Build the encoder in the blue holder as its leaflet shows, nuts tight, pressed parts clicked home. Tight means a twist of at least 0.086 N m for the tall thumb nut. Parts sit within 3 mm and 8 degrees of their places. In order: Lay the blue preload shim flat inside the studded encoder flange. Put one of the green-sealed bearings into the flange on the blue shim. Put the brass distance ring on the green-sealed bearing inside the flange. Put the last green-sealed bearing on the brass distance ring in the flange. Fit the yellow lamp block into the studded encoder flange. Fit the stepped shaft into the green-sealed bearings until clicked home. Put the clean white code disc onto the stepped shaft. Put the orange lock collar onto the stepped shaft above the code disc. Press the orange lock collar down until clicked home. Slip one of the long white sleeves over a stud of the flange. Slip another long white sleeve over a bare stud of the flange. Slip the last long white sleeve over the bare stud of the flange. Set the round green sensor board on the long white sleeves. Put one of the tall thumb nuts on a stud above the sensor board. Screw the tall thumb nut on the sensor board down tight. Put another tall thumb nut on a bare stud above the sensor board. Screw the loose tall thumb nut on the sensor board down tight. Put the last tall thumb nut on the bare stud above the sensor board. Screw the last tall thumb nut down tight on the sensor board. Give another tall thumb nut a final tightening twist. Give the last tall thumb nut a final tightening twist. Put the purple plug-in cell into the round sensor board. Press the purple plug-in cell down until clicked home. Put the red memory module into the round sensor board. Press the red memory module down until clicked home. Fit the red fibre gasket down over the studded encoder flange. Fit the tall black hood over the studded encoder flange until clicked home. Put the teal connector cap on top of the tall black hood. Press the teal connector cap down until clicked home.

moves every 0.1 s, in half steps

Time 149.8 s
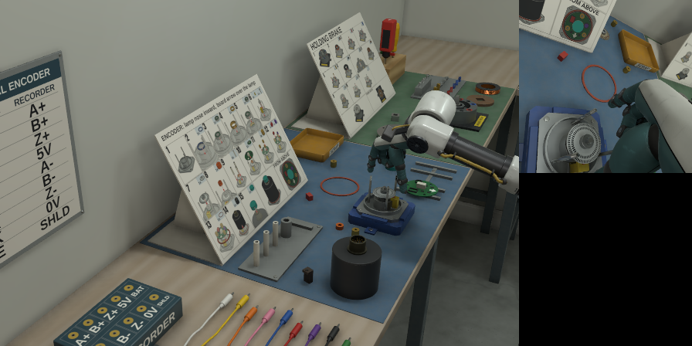C527 R570673577502600503448498585060t515496625i515599625m507544574r490540567l479539559e644645507

R500478498t500513501i500487501
R499474496500502500500t500509500i500489500
R495474495t500508499i500490499
R491478494500504500500t500508499i500489499
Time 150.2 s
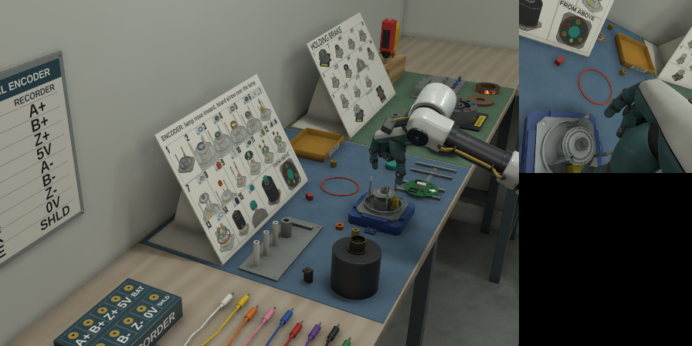C527 R569669577502600503448498586043t515507625i515586625m507544574r490540567l479539559e643644509

R487482492498508500500t500509500i500488500
R484484489498510500500t500511500i500487500
R478488488500512500500t500510500i500490500
R476494486500514500500t500509500i500495500
